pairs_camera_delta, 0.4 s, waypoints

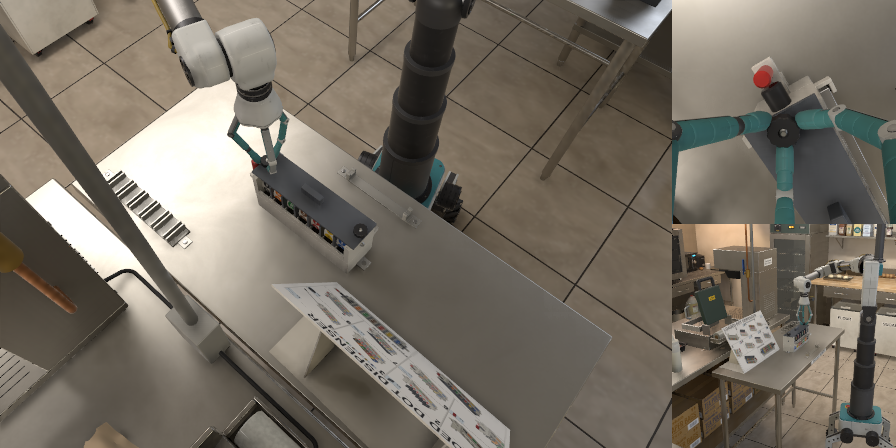R -139 -129 1060, -1 48 87, 98 16 -8, 21, tips 0 -18 198, 15 8 198, -14 9 198. Base. Camera 998, 1 -48 -88

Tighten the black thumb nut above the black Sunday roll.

position x=+0 y=-1 z=+0 rotation rx=+0.0 ry=+3.0 rz=+5.5 grip=-15 thumb thumb_x=+0 thumb_y=+17 thumb_z=-5 index index_x=-19 index_y=-15 index_z=-9 middle middle_x=+19 middle_y=-16 middle_z=-9 | base forward=+0 left=+0 turn_left=+0.0
